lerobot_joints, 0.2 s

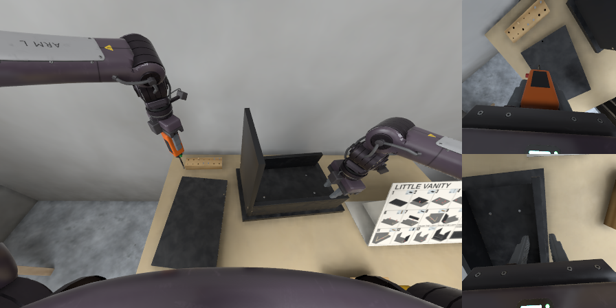R joints 105 77 -116 110 -78 -1 27, 404 -382 966, 0 0 -100, -100 -8 0, 36. L joints 130 32 -131 97 -70 32 -73, 515 201 1108, -1 -1 -100, -66 -76 1, 42. Torso joints 798. Base. Head 0 50. Camera 134 -1 1504, 64 0 -77, 0 -100 0
{"right_j1.pos": 104.9, "right_j2.pos": 77.3, "right_j3.pos": -116.2, "right_j4.pos": 110.5, "right_j5.pos": -77.8, "right_j6.pos": -1.5, "right_j7.pos": 27.5, "right_grip.pos": 33, "left_j1.pos": 130.3, "left_j2.pos": 32.3, "left_j3.pos": -130.8, "left_j4.pos": 96.6, "left_j5.pos": -69.6, "left_j6.pos": 31.6, "left_j7.pos": -73.2, "left_grip.pos": 38, "t1.pos": 797.7, "forward.pos": 0.0, "left.pos": 0.0, "turn_left.pos": 0.0, "pan.pos": -0.1, "tilt.pos": 49.9}

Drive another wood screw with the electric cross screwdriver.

{"right_j1.pos": 105.0, "right_j2.pos": 77.4, "right_j3.pos": -116.1, "right_j4.pos": 110.6, "right_j5.pos": -77.8, "right_j6.pos": -1.5, "right_j7.pos": 27.5, "right_grip.pos": 33, "left_j1.pos": 122.3, "left_j2.pos": 27.1, "left_j3.pos": -129.6, "left_j4.pos": 86.7, "left_j5.pos": -67.7, "left_j6.pos": 29.9, "left_j7.pos": -75.5, "left_grip.pos": 29, "t1.pos": 797.6, "forward.pos": 0.0, "left.pos": 0.0, "turn_left.pos": 0.0, "pan.pos": -0.1, "tilt.pos": 49.9}
